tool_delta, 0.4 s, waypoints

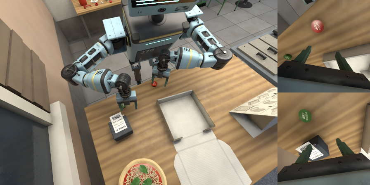R -94 719 323, 4 97 -26, 99 -1 11, 80. L 111 733 515, -8 97 -25, 95 0 -31, 80. Base. Camera 835, -4 86 52, 100 4 0

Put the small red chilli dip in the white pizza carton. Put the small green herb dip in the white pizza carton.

R501501501 L500500500500500500500 B430534445
